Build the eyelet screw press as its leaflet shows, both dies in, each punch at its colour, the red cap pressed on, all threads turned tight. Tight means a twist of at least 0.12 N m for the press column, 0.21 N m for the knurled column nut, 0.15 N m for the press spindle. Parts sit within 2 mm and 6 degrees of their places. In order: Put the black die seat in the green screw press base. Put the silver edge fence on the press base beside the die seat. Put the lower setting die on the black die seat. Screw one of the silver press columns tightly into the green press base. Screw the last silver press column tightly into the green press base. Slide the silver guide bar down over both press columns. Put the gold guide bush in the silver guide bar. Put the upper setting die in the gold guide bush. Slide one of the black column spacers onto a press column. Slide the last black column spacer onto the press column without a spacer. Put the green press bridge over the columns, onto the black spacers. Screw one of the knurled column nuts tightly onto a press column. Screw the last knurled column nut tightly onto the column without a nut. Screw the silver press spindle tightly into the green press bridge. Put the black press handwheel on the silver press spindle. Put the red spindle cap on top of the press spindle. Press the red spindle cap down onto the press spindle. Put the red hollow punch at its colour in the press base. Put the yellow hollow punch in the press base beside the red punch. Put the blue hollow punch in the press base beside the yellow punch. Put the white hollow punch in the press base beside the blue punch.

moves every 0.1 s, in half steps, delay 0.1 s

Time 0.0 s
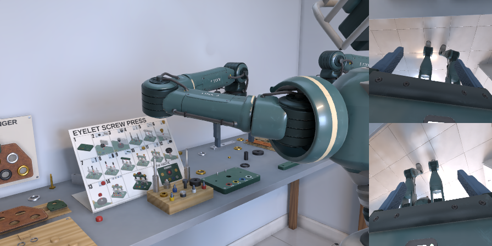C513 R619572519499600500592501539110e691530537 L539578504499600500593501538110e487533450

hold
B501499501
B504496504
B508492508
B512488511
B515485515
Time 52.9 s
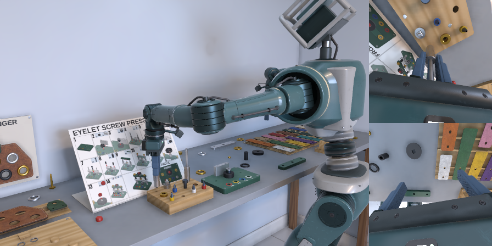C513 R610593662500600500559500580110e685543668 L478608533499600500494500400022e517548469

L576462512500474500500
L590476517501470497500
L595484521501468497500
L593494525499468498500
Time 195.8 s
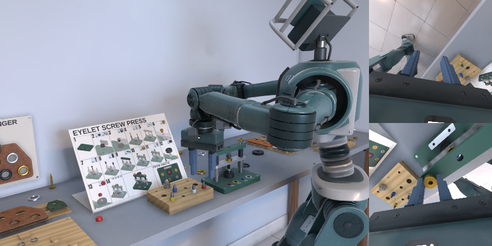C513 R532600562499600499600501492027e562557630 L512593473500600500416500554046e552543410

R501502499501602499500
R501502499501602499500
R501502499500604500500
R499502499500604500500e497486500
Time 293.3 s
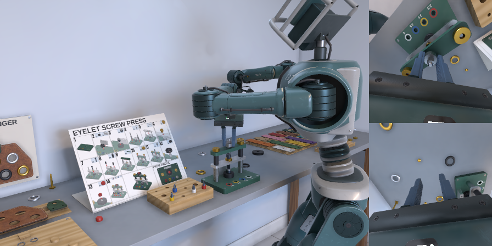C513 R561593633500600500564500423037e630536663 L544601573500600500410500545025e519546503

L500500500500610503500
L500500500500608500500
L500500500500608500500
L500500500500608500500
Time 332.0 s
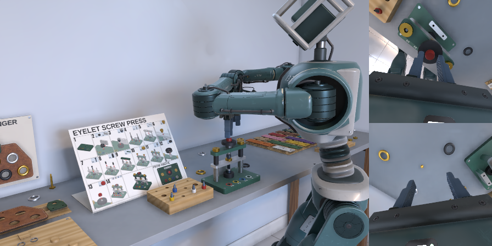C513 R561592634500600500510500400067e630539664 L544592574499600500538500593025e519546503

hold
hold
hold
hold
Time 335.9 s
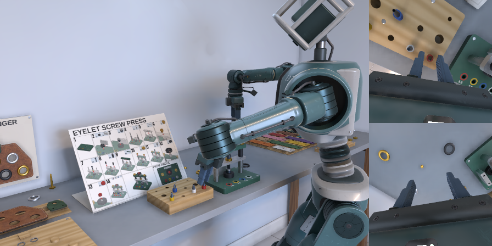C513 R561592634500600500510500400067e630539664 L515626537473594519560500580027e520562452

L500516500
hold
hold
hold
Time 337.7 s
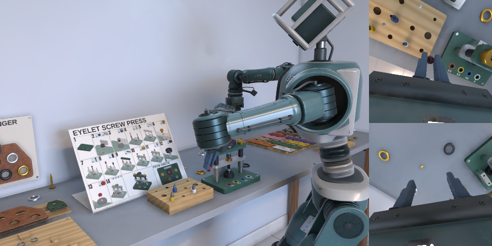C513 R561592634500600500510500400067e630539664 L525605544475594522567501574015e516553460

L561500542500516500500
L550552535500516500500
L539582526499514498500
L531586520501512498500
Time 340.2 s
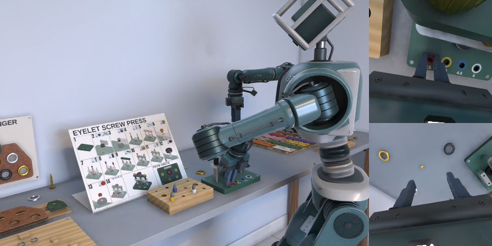C513 R561592634500600500510500400067e630539664 L540633554479594525579501562025e518569474

L500498500
hold
hold
L500484500
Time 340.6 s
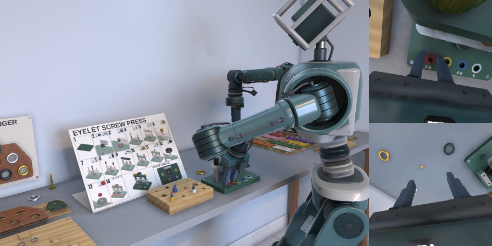C513 R561592634500600500510500400067e630539664 L540633554479594525579501562027e518569474

L500464500
L487448491500498500500
L468440476500494500500
L446450460500492500500
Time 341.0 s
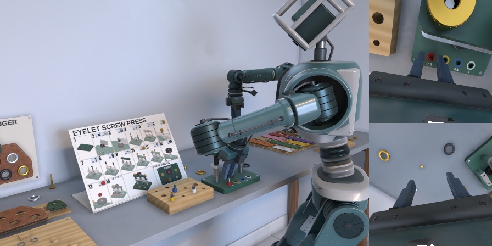C513 R561593634500600500510500400067e630539664 L536621551478594525577501564027e517563470

L429470446500490500500
L419482439500488500500
L416486438500488500500
L417490440500488500500
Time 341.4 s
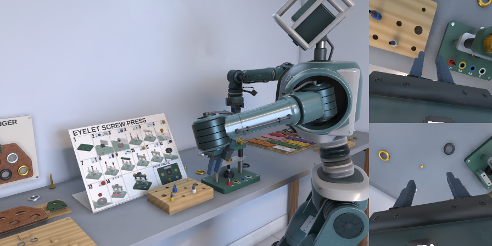C513 R561592634500600500510500400067e630539664 L518617537477595523571500570027e519556453

L417490440500488500500
L416494438500488500500
L419502439500488500500
L422506442500488500500
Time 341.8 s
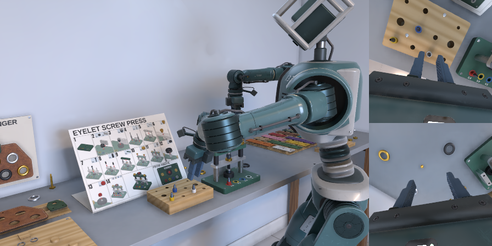C513 R561592634500600500510500400067e630539664 L500616524475595521565500576027e524553440

L430508448500490500500
L443508457500492500500
L453506464
L470504478
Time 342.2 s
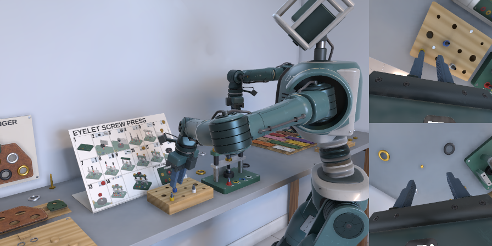C513 R561592634500600500510500400067e630539664 L488618514475595520561500579027e527552434

L487502491
L498500501500498500500
hold
hold
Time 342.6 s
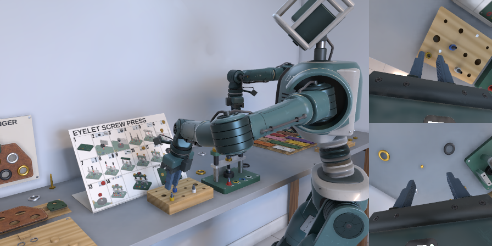C513 R561592634500600500510500400067e630539664 L487618514474595520560500580027e527552434

L500514500499500502500
L498530499
L496536499
L498536501
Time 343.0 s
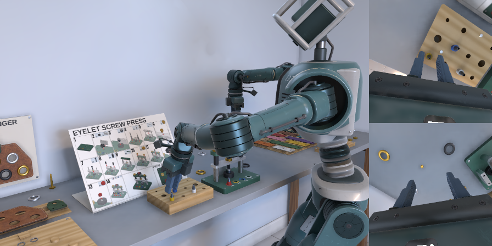C513 R561592634500600500510500400067e630539664 L487623514473594519560501580027e527554435

L500534500
L500528500
L500516500
hold
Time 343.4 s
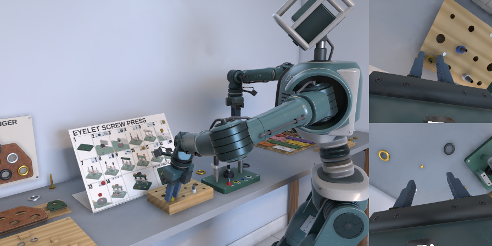C513 R561592634500600500510500400067e630539664 L487629514473595519560501580027e527557436

hold
L500500500500500500473
hold
hold
hold
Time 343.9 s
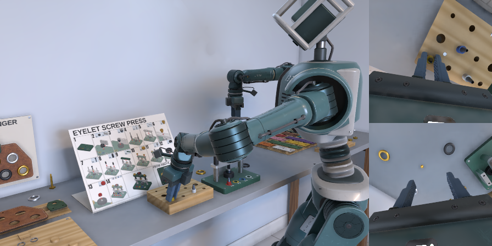C513 R561592634500600500510500400067e630539664 L487629514473595519560501580015e527557436

L500496500
L500480500
L502460501
L517444514500506500500
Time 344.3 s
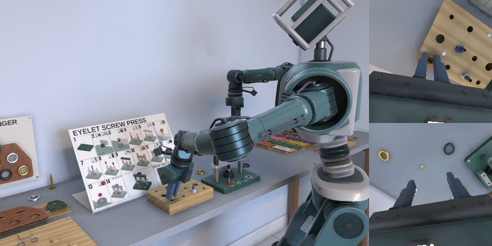C513 R561592634500600500510500400067e630539664 L487623515473594519561501580015e527555435

L535442525500510500500
L557454541500514500500
L575472554500518500500
L584486562498520499500
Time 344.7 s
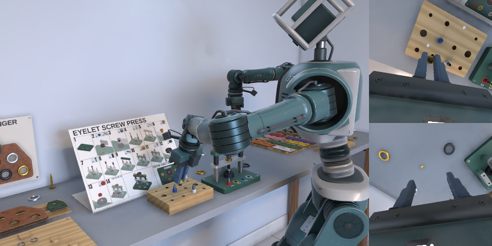C513 R561592634500600500510500400067e630539664 L501614525476594522570501572015e525552437

L584490562498520499500
L586494562500520500500e475498554
L586498562500522500500e475504556
L584498562500522500500e476508566
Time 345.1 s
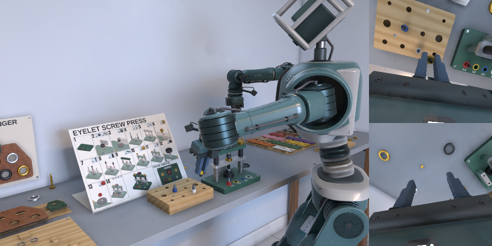C513 R561592634500600500510500400067e630539664 L517613537479595525579502561015e520553449

L584498562499520498500
L584498562499520498500
L586500562499520498500
L583504558500520500500
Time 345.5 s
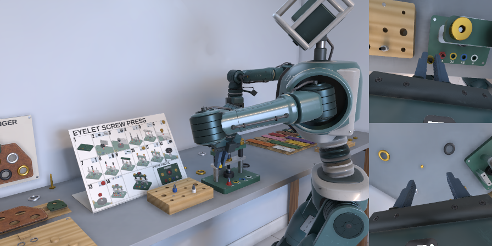C513 R561592634500600500510500400067e630539664 L538613553484595527588501547015e516555467

L578512556502518499500
L554536540502512499500
L527560521500508500500
L511564507
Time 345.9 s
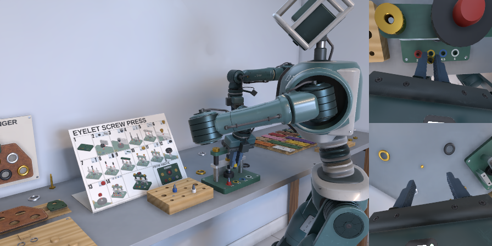C513 R561592634500600500510500400067e630539664 L548622560486595529592502539015e516561480

L502552501
L499528498
L499508498
hold
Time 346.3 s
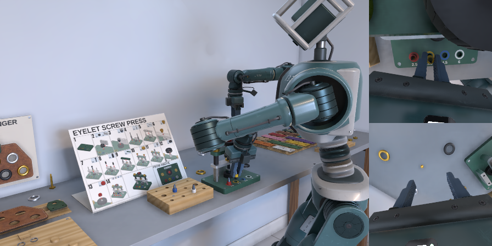C513 R561592634500600500510500400067e630539664 L548628560486595529592502539015e517565480

hold
L498502501
L499506502
L501510502
L501512502
L499512502
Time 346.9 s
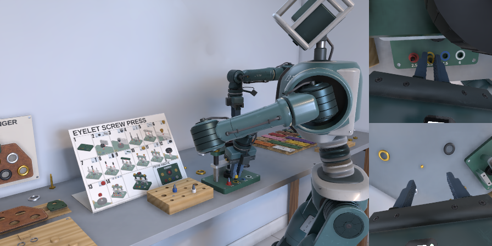C513 R561592634500600500510500400067e630539664 L548629560486595529592502539015e518566480

L498510501
L500510500
L502512499
L500512500
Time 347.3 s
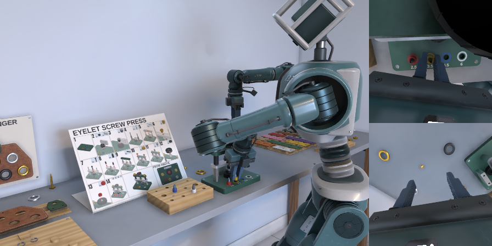C513 R561592634500600500510500400067e630539664 L548632561486595529592502539015e518568480

L500510500
hold
hold
L500502500500500500512
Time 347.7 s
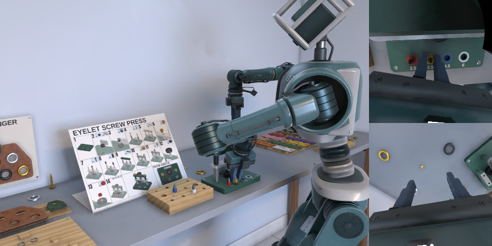C513 R561592634500600500510500400067e630539664 L548633561486595529592502539015e518568480

hold
L500500500
hold
L500494500
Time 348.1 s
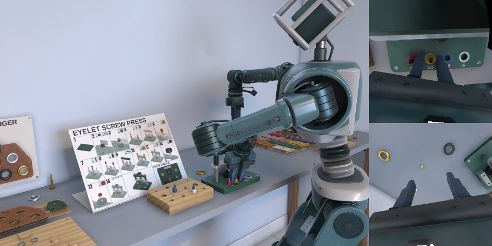C513 R561593634500600500510500400067e630539664 L548633560486595529592502539027e518568480

L500474500
L500450500
L500430500
L491422492
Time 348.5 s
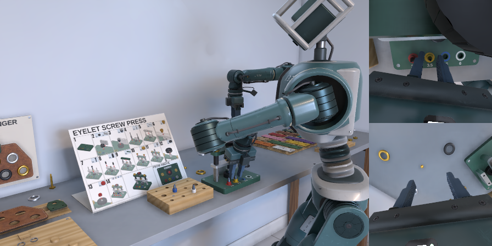C513 R561592634500600500510500400067e630539664 L548623561486595529592502539027e517563481

L472434471500496500500
L452454452500492500500
L435480438500490500500
L427500432499488498500
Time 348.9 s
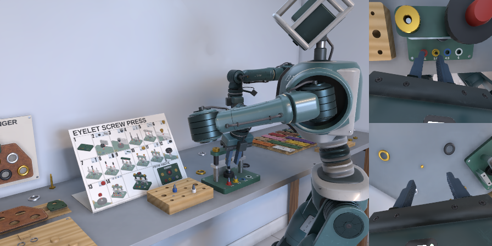C513 R561592634500600500510500400067e630539664 L541613553485595529590502543027e515555467

L421508434499488498500
L417510442500488500500
L413510447500488500500
L409508455500488500500
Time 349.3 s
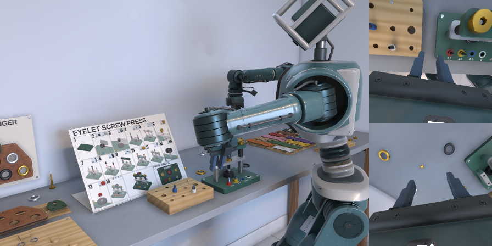C513 R561592634500600500510500400067e630539664 L520615537483595527586501552027e520553448

L403508465500488500500
L404510475500488500500
L412510485502490501500
L420510493501492502500
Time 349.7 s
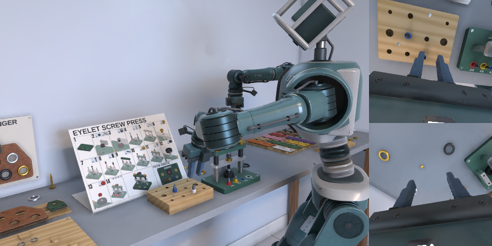C513 R561592634500600500510500400067e630539664 L500617531481595526581500559027e522552443

L435508499500494500500
L453506504500496500500
L476502503
hold
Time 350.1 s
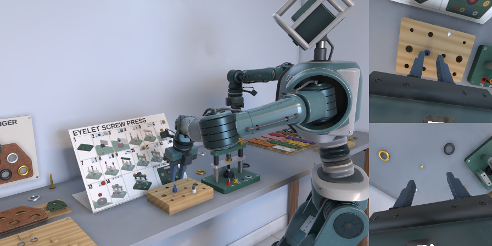C513 R561592634500600500510500400067e630539664 L490618531481595526579500561027e521553446

hold
hold
L498514501499498502500
L496530501
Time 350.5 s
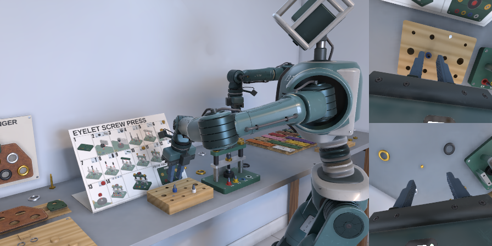C513 R562592634500600500510500400067e630539664 L489620531479595525579501562027e521553446

L498538501
L500538500
L500534500501500502500
L500526500
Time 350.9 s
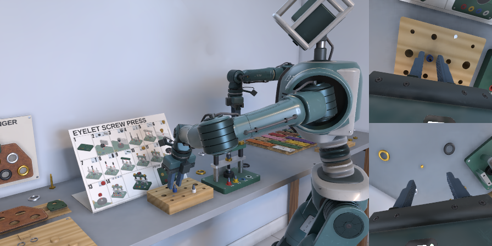C513 R561592634500600500510500400067e630539664 L489627531479595525579501562027e521557447

L500514500
hold
hold
L500500500500500500473
hold
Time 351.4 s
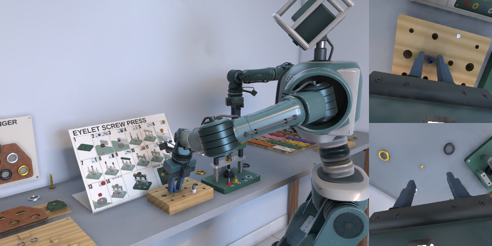C513 R561592634500600500510500400067e630539664 L489629531478594525579502562027e521558448

hold
hold
L500496500
L500480500
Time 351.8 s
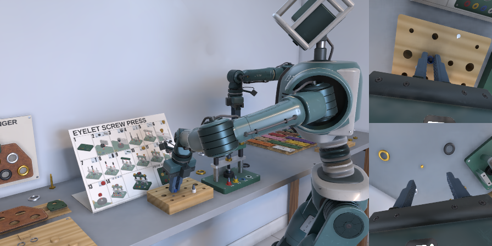C513 R561592634500600500510500400067e630539664 L489629531478594525579502562015e521558448

L504460501
L522446504
L547442509
L576458515
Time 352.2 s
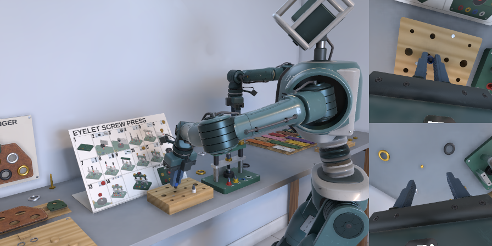C513 R561592634500600500510500400067e630539664 L494618532478594525579502562015e521554446

L596478519
L603488521
L604492525499502498500
L603494529
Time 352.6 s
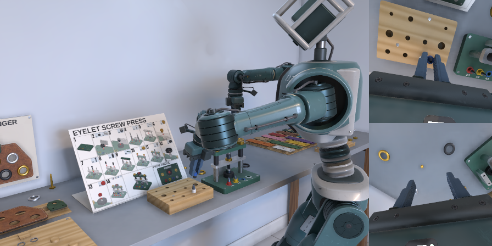C513 R561592634500600500510500400067e630539664 L513614536478594525579502562015e520554449

L599494537
L595494544e480510579
L591496552e481506596
L583494560499500498500e489512608
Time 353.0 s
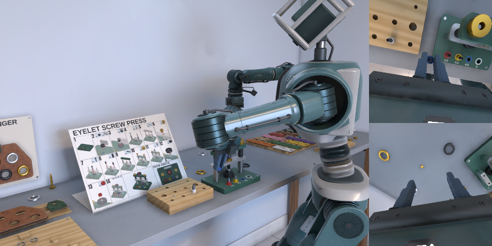C513 R561593634500600500510500400067e630539664 L534613545478594525579502561015e516556465

L579494568
L571500575
L562512573
L540538550
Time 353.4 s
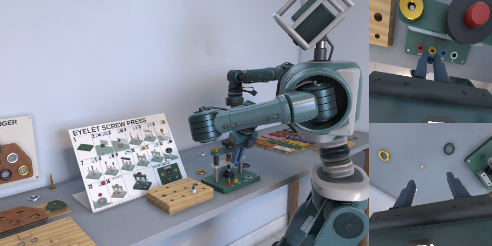C513 R561592634500600500510500400067e630539664 L551613561479594525579501562015e517560490

L518564526
L505566509
L502554501
L499530498
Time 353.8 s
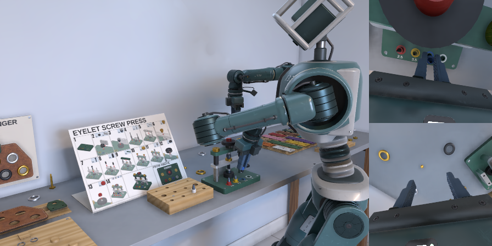C513 R561592634500600500510500400067e630539664 L555625566479594525579501562015e520567494

hold
hold
hold
L500500500
L501504502
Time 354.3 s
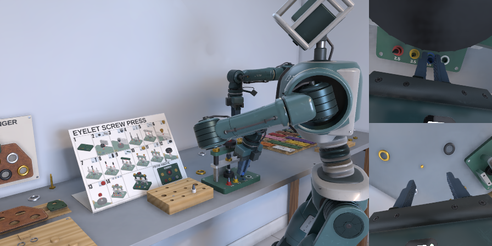C513 R561592634500600500510500400067e630539664 L555628566479594525579501561015e520567494

L501508502
L502510501
L502512499
L500512500
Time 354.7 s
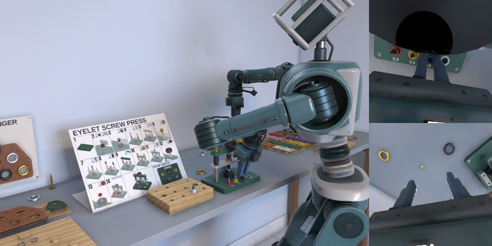C513 R561592634500600500510500400067e630539664 L555630566479594525579501561015e520569494

L498512501
L498510501
L500510500
L500510500
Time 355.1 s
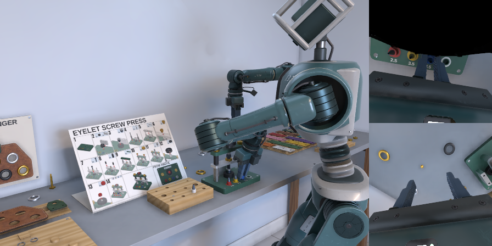C513 R561592634500600500510500400067e630539664 L555632566479594525579501561015e521570494

hold
hold
L500502500500500500512
hold
hold
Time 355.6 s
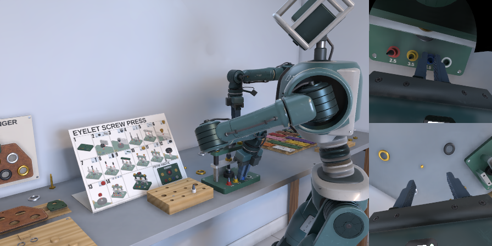C513 R561593634500600500510500400067e630539664 L555633566479594525579501562027e521570494

hold
L500494500
L500476500
L500454500
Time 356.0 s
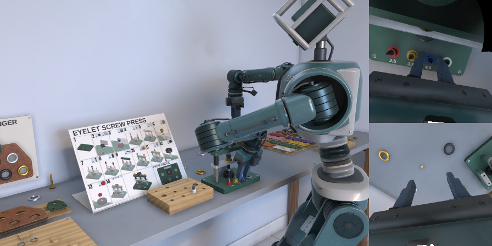C513 R561592634500600500510500400067e630539664 L555631566479594525579501561027e520569494

L500434500
L496424495e489466497
L482430474e485468471
L468450449
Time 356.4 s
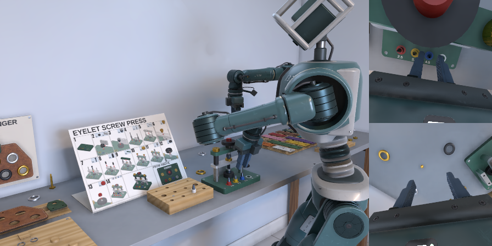C513 R562593634500600500510500400067e630539664 L554616564479594525579501561027e518562492

L454478432
L447500424
L441510424
L436510428499500498500
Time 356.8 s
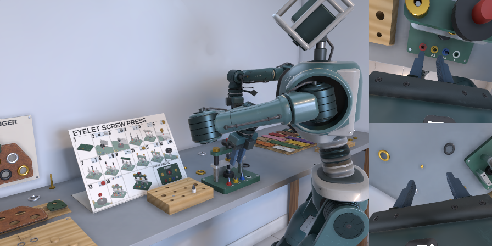C513 R561592634500600500510500400067e630539664 L544613550479594526579501561027e516557469

L429510432
L426510441
L418510450
L414510459
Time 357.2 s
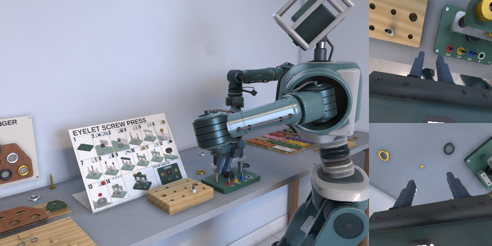C513 R562592634500600500510500400067e630539664 L526616534480595525579501561027e520554448

L418508471
L428506482502500499500
L440506489
L455506495
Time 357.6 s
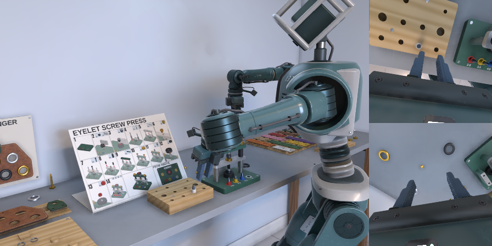C513 R561592634500600500510500400067e630539664 L511617530481595526579499561027e523553441

L474502497
hold
L500500500
hold
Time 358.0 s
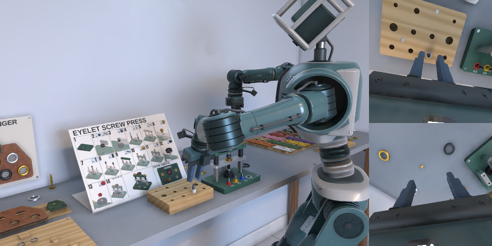C513 R562592634500600500510500400067e630539664 L507618529481595526579500561027e523553441

hold
L500502500
L498514501499500502500
L494528502
L496536501501500502500
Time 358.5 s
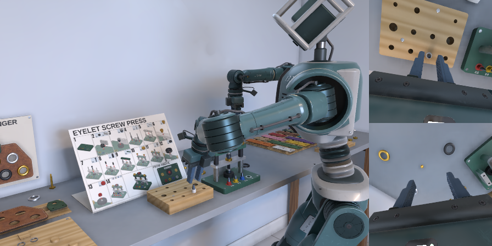C513 R562592634500600500510500400067e630539664 L506621529480595525579501561027e523554442

L498538501
L500534500
L500526500
L500514500
